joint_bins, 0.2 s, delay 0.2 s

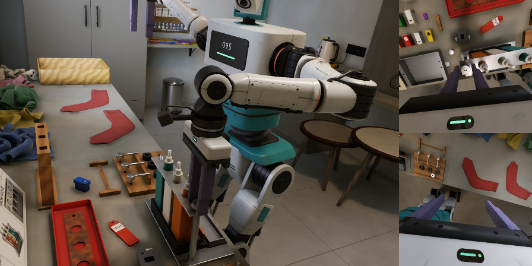R joints 148 58 -107 107 129 -112 53, 330 -283 1194, 0 0 -100, 0 -100 0, 128. L joints 93 63 -90 86 -89 93 -167, 492 413 943, 0 0 -100, -17 -99 0, 37. Torso joints 355. Base. Camera 844 889 1362, -53 -75 -40, -84 53 10

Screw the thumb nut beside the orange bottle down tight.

128 128 128 128 128 128 128 255 127 128 129 128 127 128 170 74 128 128 128 128
